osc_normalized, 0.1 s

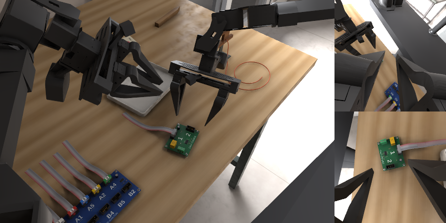R 408 -10 51, -23 46 -86, 90 43 -2, 66. L 395 108 218, -50 -61 -61, -77 63 0, 22. Camera 136 309 530, 49 -44 -75, -64 -77 3

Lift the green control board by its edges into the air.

[0.008, 0.012, 0.004, 0.016, -0.005, -0.009, -1.00, 0.000, 0.000, 0.000, 0.000, 0.000, 0.000, 0.33]
